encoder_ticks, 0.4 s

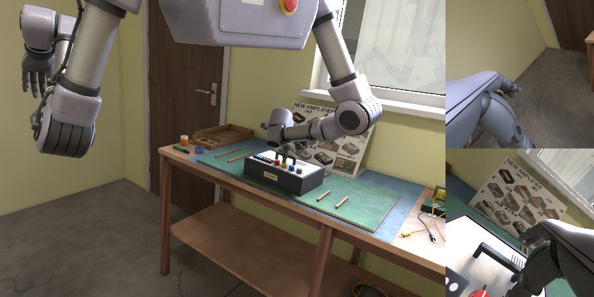R joints -32 18 101 -38 -70 102, 241 -499 127, 6 -23 -97, 21 -95 24, 96, tips 11 -17 121, 26 106 124, 5 107 125, -11 40 66, -27 38 60. L joints 3 19 132 15 -97 13, 441 317 353, 0 0 -100, -100 0 0, 96, tips 15 12 123, 26 -105 124, 5 -106 125, -16 -106 122, -40 -102 103. Torso joints 656. Base. Camera -558 410 536, 77 -55 -32, -56 -83 7
1687,2253,3196,1615,1256,3207,96,11,-17,121,26,106,124,5,107,125,-11,40,66,-27,38,60,2078,2261,3555,2223,949,2192,96,15,12,123,26,-105,124,5,-106,125,-16,-106,122,-40,-102,103,656,0,0,2048

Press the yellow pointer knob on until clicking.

1690,2232,3159,1564,1272,3237,92,18,-7,125,26,106,124,5,106,125,-11,40,65,-27,37,59,2077,2273,3559,2232,948,2200,96,15,12,123,26,-105,124,5,-106,125,-16,-106,122,-40,-102,103,655,0,0,2048
